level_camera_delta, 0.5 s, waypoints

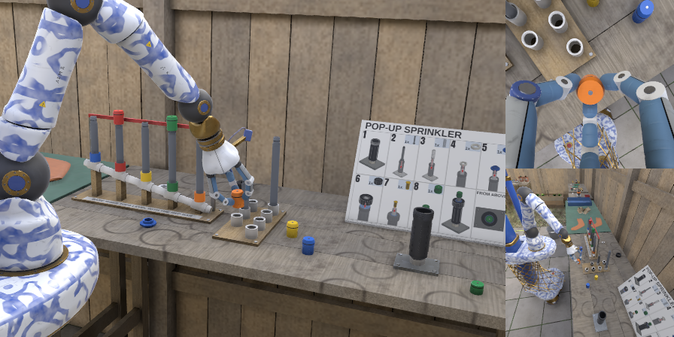R -23 438 1252, 37 89 27, 16 22 -96, 24, tips 0 -20 146, 17 11 146, -17 10 146. Base. Camera 581, 1 28 96, 100 -3 0

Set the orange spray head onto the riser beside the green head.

R439429574499469501485t500529483i465477471m534481472 B500500500
